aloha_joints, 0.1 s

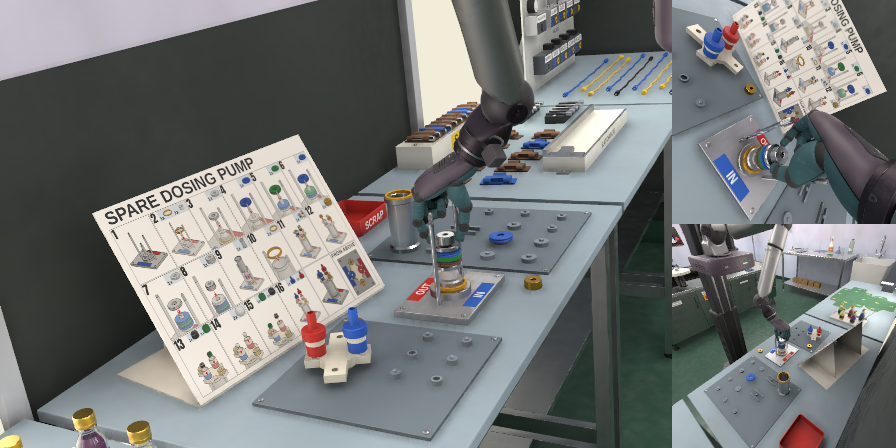R joints -25 84 -27 107 -18 -50 22, 490 6 912, 6 -16 -98, 93 38 0, 18, tips 15 22 124, 15 66 124, 6 44 65, -10 41 59, -22 41 53. Torso joints 975. Base. Camera -12 1119 1369, 50 -80 -32, -86 -49 -13
[-0.445, 1.464, -0.469, 1.868, -0.306, -0.864, 0.384, 0.19, 0.015, 0.022, 0.124, 0.015, 0.066, 0.124, 0.006, 0.044, 0.065, -0.010, 0.041, 0.059, -0.022, 0.041, 0.053, 0.975, 0.000, 0.000, 0.000]

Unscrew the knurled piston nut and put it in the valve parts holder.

[-0.735, 1.496, -0.513, 1.827, 0.378, -0.433, 0.444, 0.13, 0.015, 0.028, 0.124, 0.015, 0.065, 0.125, 0.006, 0.044, 0.074, -0.010, 0.040, 0.066, -0.021, 0.039, 0.059, 0.975, 0.000, 0.000, 0.000]
